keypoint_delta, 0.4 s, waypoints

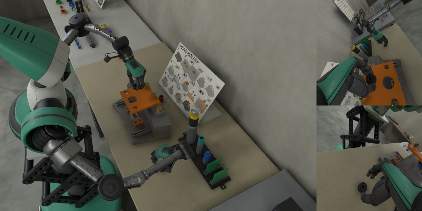R 9 1112 634, -1 100 0, -83 -1 56, 52, tips 15 13 124, 24 80 125, 6 80 125, -10 40 66, -22 39 60. L -119 908 964, -1 100 0, -72 0 70, 25, tips 16 -26 124, 24 -66 125, 6 -67 125, -10 -43 56, -22 -42 51. Base. Camera 1168, 0 74 67, 100 1 0

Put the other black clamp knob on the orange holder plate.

R500500500504500497496500502t500500500i500500500m500500500r500500499l501500499 L531494548502500472497500528t503471490i497515495m499515494r500500500l501500500 B500500500
